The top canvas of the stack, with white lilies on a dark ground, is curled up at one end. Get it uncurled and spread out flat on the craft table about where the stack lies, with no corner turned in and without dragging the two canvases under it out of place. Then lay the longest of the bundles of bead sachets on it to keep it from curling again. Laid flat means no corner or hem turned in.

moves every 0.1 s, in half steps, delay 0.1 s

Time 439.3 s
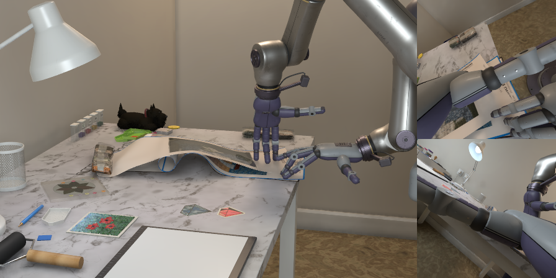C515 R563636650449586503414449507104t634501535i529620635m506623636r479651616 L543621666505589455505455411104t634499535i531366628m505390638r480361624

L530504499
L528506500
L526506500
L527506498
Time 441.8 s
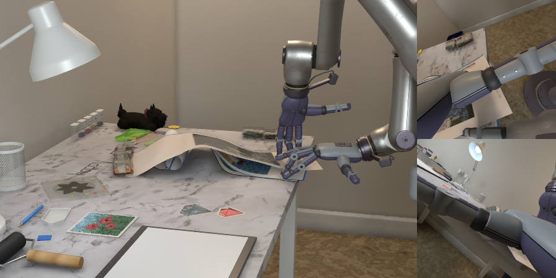C515 R563636650449586503414449507103t634501535i529620635m505622636r479651616 L561621670514589456522454414103t634499535i530367629m505390638r480361624

L514506507499488498500
L509506505499492498500
hold
hold
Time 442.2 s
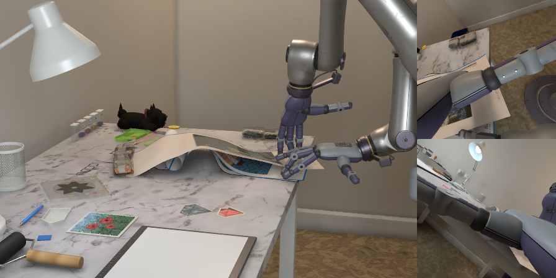C515 R563636650449586503414449507103t634501535i529620635m506622636r479651616 L562621672517589458528455415103t634499535i530368629m505390638r480360624

hold
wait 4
L505506512
L506506523
L507506528496502498500
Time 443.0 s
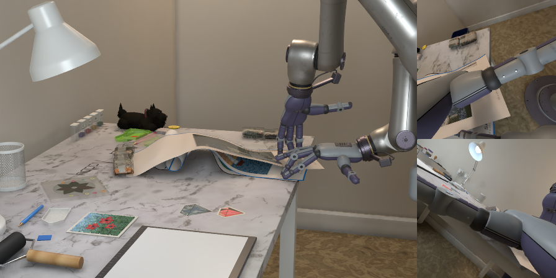C515 R563636650449586503414449507103t634501535i529620635m506622636r479651616 L563621674517589458528455415103t634499535i530368629m505390638r480361624

L510506528
L511506530499504498500
L512506527
L513506525
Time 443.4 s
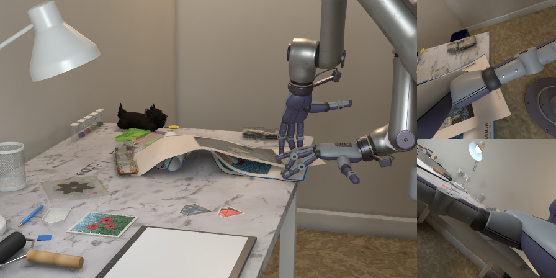C515 R563636650449586503414449507103t634501535i529620635m505622636r479651616 L564621680516589457526454415104t634499535i530366628m506390638r480361625

L517506524499504498500
L522508523
L522508521
L522506521497502497500
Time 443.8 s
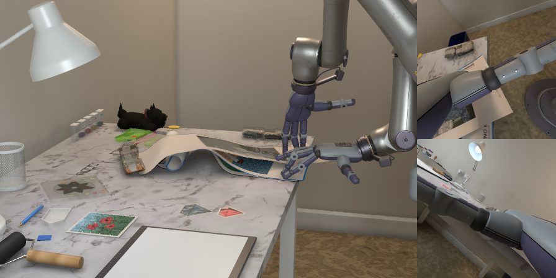C515 R563636650449586503414449507103t634501535i529620635m505622636r479651616 L568621685515589457525455415104t634499535i531365628m505391638r480362625

L522506518
L516506510
hold
hold
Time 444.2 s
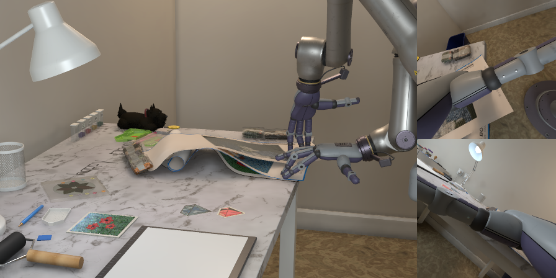C515 R563636650449586503414449507103t634501535i529620635m505622636r479651616 L571621688516589457525454415105t634499535i531365627m505390638r480362625

hold
hold
L502506499497502500500
hold
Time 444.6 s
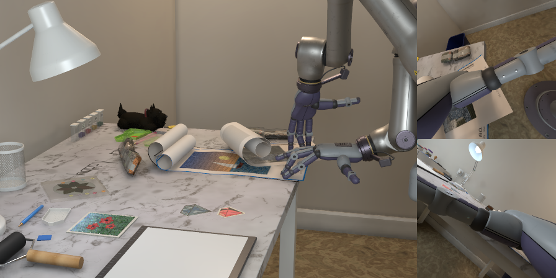C515 R563636650449586503414449507103t634501535i529620635m505622636r479651616 L571621689515589457525454414105t634499535i531365627m505390638r480362625

hold
hold
hold
hold
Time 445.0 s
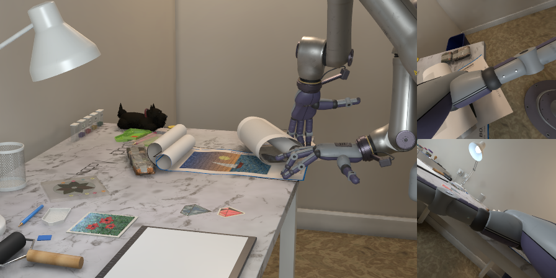C515 R563636650449586503414449507103t634501535i529620635m505622636r479651616 L571621689515589457524454414105t634499535i531365628m506390638r480362625

hold
hold
hold
hold
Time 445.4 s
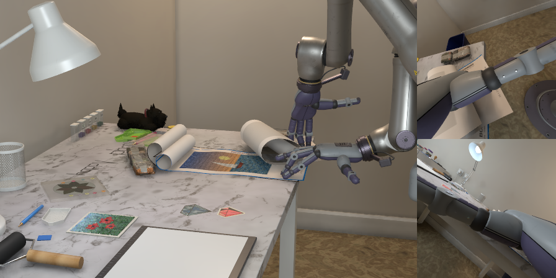C515 R563636650449586503414449507103t634501535i529620635m505622636r479651616 L571621689515589457524454414105t634499535i531365628m506390638r480362625

L486506499497496497500
L472506500497490497500
L466506502497484500500
L466506502497480500500
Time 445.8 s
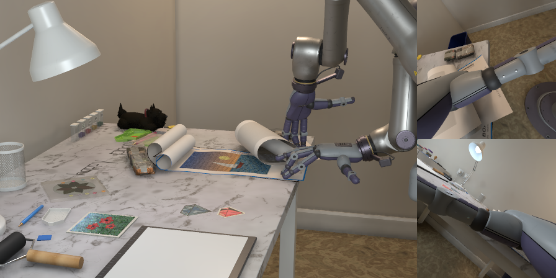C515 R563636650449586503414449507103t634501535i529620635m505622636r479651616 L566621689518589458530455416105t634499535i531365628m506390638r480362625

L468506503497478500500
L473504504496476498500
L475504507496476498500
L475506507497476500500
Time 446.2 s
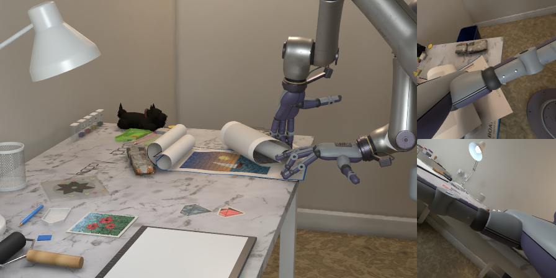C515 R563636650449586503414449507103t634501535i529620635m505622636r479651616 L560621691525589462543454422105t634499535i531365628m506390638r480362625

L477506506499478498500
L477504506499478498500
L478504508497476500500
L479504509496476498500
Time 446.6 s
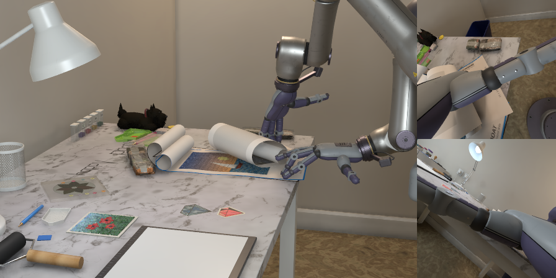C515 R563636650449586503414449507104t634501535i529620635m505623636r479651616 L556621693531589466555455430104t634499535i531365628m505390638r480362625

L478504511499476498500
L478506511499476498500
L478506511499476498500
L479504512499476498500
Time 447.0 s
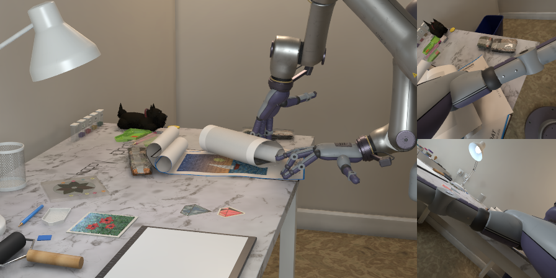C515 R563636650449586503414449507104t634501535i529620635m505623636r479651616 L551621696536589472566455440104t634499535i531365628m505390638r480362625

L479504512497476497500
L479504512497478497500
L487506506499486498500
hold
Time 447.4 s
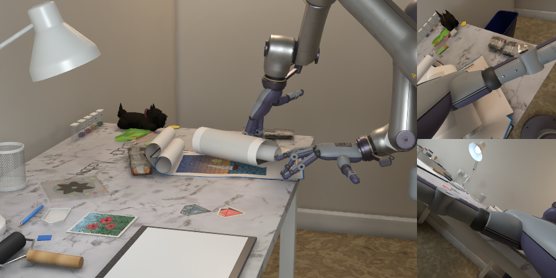C515 R563636650449586503414449507104t634501535i529620635m505623636r479651616 L547621699539589477574455450104t634499535i531365628m505390638r480362625

hold
hold
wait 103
L499504498
L498504507497494497500
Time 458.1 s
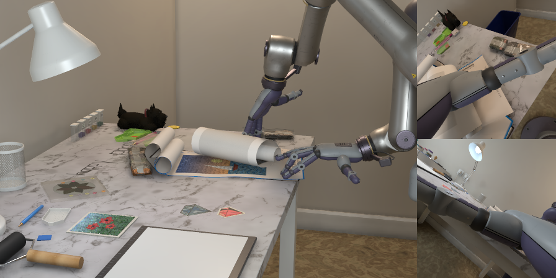C515 R563636650449586503414449507104t634501535i529620635m506623636r479651616 L547621699539589477574455450104t634499535i531365628m506390638r480362625

L498504517497490497500
L499504521500488497500
R504508502 L501504520500490497500
R508480506 L500504513499494498500
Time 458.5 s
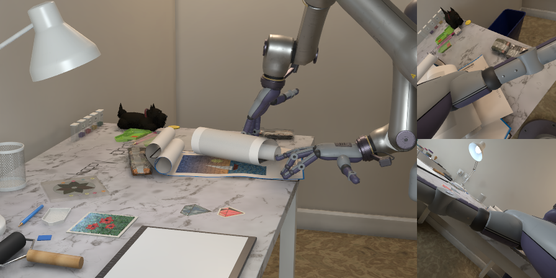C515 R563636650450586503414449507104t634501535i529620636m506623636r479651616 L547621703541589480577454456104t634499535i531366628m505390638r480362625

R514450514
R527442530501500494500
R541456547501500494500 L501504502500498497500
R547472560499500496500 L496504514500494497500
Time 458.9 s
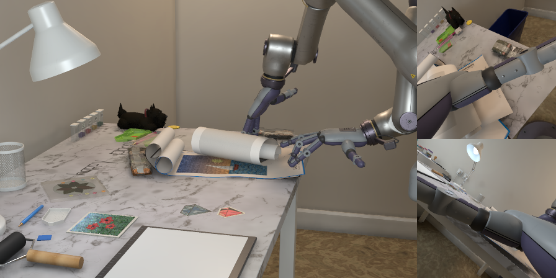C515 R569626656453588503412453507098t634501535i528615637m505616638r479651616 L547621704541589481578454457104t634499535i531366628m506390638r480362625

R545482564499500496500 L490506526499490498500
R540488571 L488506530499486498500
R535490575 L486506530500484497500
R528494578 L483504530500482497500
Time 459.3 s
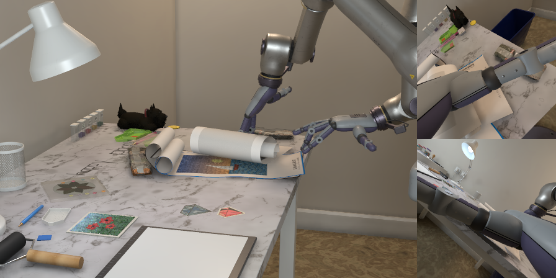C515 R578623671454589502411454507098t634501535i528615637m506616638r479651616 L544621710543589485582455465104t634499535i530366628m506390638r480362625

R522498580 L480506526499480498500
R519500583 L479506525499480498500
R516500580 L478506523500480497500
R515502581 L475506523500480497500
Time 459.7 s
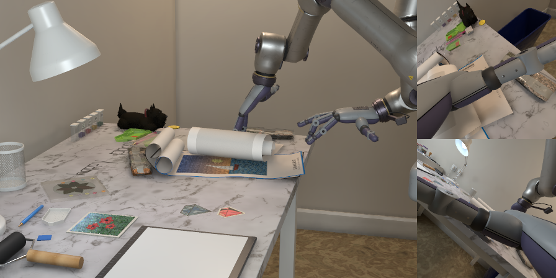C515 R583622689454589503411454507098t634501535i528615637m505616638r479651616 L540622716544589492586455478104t634499535i530366628m506390638r480362625

R510502582 L474506522499480496500
R504502584 L474506519499480496500
R497500582 L474506519500480497500
R485500580 L473506517500480497500
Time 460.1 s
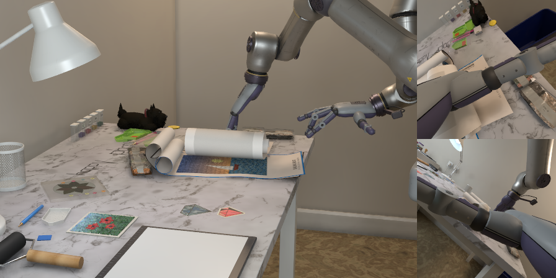C515 R584623707454589503411454507098t634501535i528615637m506616638r479651616 L534621721545589499589455491104t634499535i530366628m505390638r480362625

R472498577 L474506516500482497500
R461498573 L485506510500488497500
R459500567 L495506504
R473500540
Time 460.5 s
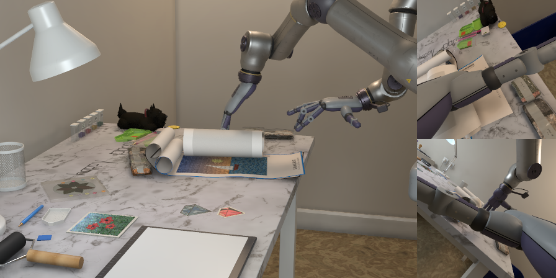C515 R577623723455589503411455507098t634501535i528615637m506616638r479651616 L530622723545589503589455499104t634499535i530366628m505390638r480362625

R490498513
R497498500500502500500
hold
hold
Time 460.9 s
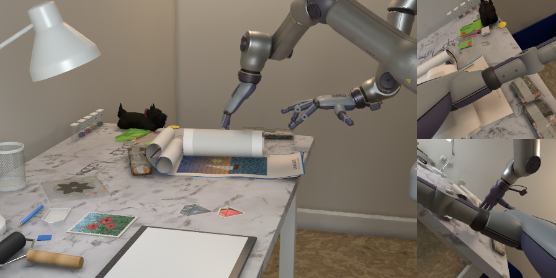C515 R575622724455589503411455508098t634501535i528615637m505616638r479651616 L530622723545589503589455499104t634499535i530366628m505390638r480362625

hold
hold
hold
R499502498
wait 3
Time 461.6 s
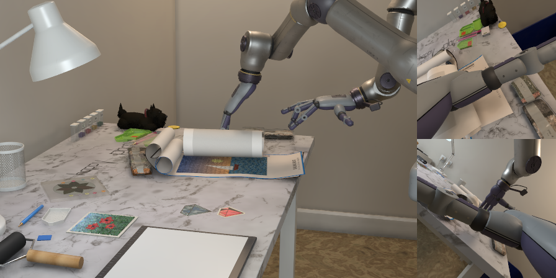C515 R575623724455589503411455508098t634501535i528615637m505616638r479651616 L530622723545589503589455499104t634499535i530366628m505390638r480362625

L500506503500498497500
L501504507500494497500
L500504510500492497500
L500502510500492497500
L502492506
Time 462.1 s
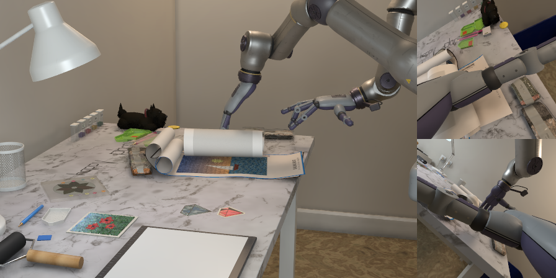C515 R575623724455589503411455508098t634501535i528615637m505616638r479651616 L530622725545589505589455503104t634499535i531366628m506390638r480361625

L502480499
L503478482
L508484465
L507492455
